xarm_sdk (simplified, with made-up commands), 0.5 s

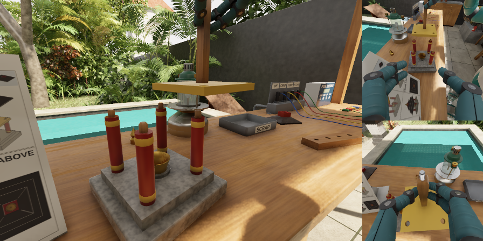R 520 -149 1182, 73 32 -60, 41 -91 1, 12, tips 0 -14 145, 12 15 146, -12 16 146. L 379 174 1139, 36 -77 -53, -91 -42 0, 63, tips 0 41 145, 12 -40 147, -12 -39 146. Base. Head -14 16. Camera 199 -23 1084, 93 -23 -28, -24 -97 0
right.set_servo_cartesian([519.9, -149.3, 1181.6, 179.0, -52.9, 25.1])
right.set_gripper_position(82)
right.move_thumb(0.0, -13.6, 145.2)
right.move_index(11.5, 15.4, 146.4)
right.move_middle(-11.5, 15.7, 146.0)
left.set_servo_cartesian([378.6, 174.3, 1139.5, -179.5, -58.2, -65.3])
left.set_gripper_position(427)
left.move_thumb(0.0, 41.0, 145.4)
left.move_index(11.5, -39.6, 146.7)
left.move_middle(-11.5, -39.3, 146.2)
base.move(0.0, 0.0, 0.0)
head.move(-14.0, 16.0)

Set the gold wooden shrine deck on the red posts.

right.set_servo_cartesian([483.5, -57.2, 1179.9, 178.8, -52.9, 29.6])
right.set_gripper_position(0)
right.move_thumb(0.0, 8.6, 133.7)
right.move_index(11.5, -3.2, 138.7)
right.move_middle(-11.5, -0.6, 139.3)
left.set_servo_cartesian([378.3, 174.3, 1139.6, -179.4, -58.2, -65.4])
left.move_thumb(0.0, 41.2, 145.4)
left.move_index(11.5, -39.9, 146.8)
left.move_middle(-11.5, -39.1, 146.2)
base.move(-0.2, 0.1, 0.0)
